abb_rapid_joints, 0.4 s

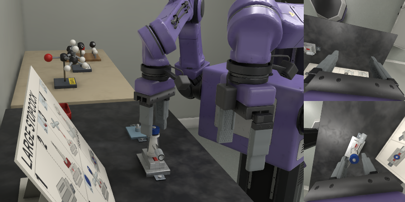R joints 162 -7 28 84 25 -92 140, 474 -37 107, 0 0 -100, 99 10 0, 44. L joints 154 17 25 69 12 -112 25, 541 235 172, 0 0 -100, 48 88 0, 94. Torso joints 545. Base. Camera 1044 522 444, -67 -67 -32, -71 70 3
T_ROB_R: MoveAbsJ [162.1,-7.3,27.7,84.2,24.9,-91.8,140.4], vmax, fine, tool0;
T_ROB_R: g_MoveTo 44.3;
T_ROB_L: MoveAbsJ [154.0,16.6,25.2,69.3,12.1,-112.4,24.7], vmax, fine, tool0;
T_ROB_L: g_MoveTo 94.0;
Set_torso [545.1];
Set_base [0.0,0.0,0.0];

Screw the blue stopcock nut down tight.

T_ROB_R: MoveAbsJ [162.4,-7.0,28.0,82.6,26.0,-94.4,141.4], vmax, fine, tool0;
T_ROB_L: MoveAbsJ [154.1,16.6,25.2,69.4,12.0,-112.4,24.7], vmax, fine, tool0;
